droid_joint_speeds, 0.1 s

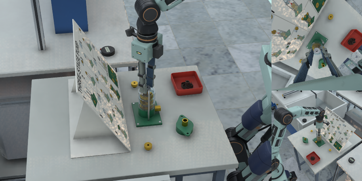R joints -28 31 -9 88 5 61 47, 526 201 135, 0 0 -100, -48 -88 0, 30. Torso joints 367. Base. Camera 466 1402 1059, 6 -78 -62, -100 -8 0

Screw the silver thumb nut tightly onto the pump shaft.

[0.35, -0.03, 0.45, 0.03, -0.24, -0.04, -1.90, 0.78, 0.000, 0.000, 0.000, 0.00]
